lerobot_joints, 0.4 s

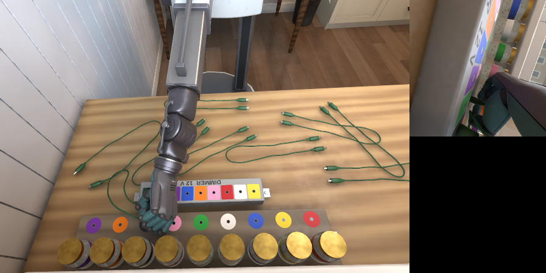R joints -2 75 205 -61 -14 -8, 905 -44 45, 55 -69 -46, 78 62 0, 0, tips 17 33 104, 19 62 104, 6 35 83, -8 30 73, -18 31 65. Torso joints 608. Base. Camera 1004 143 582, -55 -11 -83, -13 99 -5
{"j1.pos": -1.7, "j2.pos": 74.9, "j3.pos": 205.1, "j4.pos": -61.0, "j5.pos": -13.7, "j6.pos": -7.6, "grip.pos": 0, "thumb_x.pos": 16.9, "thumb_y.pos": 33.4, "thumb_z.pos": 103.7, "index_x.pos": 18.7, "index_y.pos": 61.8, "index_z.pos": 104.1, "middle_x.pos": 6.5, "middle_y.pos": 34.8, "middle_z.pos": 83.0, "ring_x.pos": -8.1, "ring_y.pos": 29.7, "ring_z.pos": 73.0, "little_x.pos": -17.6, "little_y.pos": 31.2, "little_z.pos": 65.2, "t1.pos": 608.5, "forward.pos": 0.0, "left.pos": 0.0, "turn_left.pos": 0.0}

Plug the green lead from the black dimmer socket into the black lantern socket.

{"j1.pos": -1.6, "j2.pos": 76.0, "j3.pos": 203.4, "j4.pos": -57.2, "j5.pos": -14.1, "j6.pos": -11.6, "grip.pos": 6, "thumb_x.pos": 18.0, "thumb_y.pos": 29.5, "thumb_z.pos": 103.8, "index_x.pos": 17.8, "index_y.pos": 63.7, "index_z.pos": 104.6, "middle_x.pos": 5.9, "middle_y.pos": 36.1, "middle_z.pos": 86.2, "ring_x.pos": -8.3, "ring_y.pos": 31.0, "ring_z.pos": 77.6, "little_x.pos": -17.8, "little_y.pos": 32.5, "little_z.pos": 68.9, "t1.pos": 608.7, "forward.pos": 0.1, "left.pos": 0.2, "turn_left.pos": 0.0}
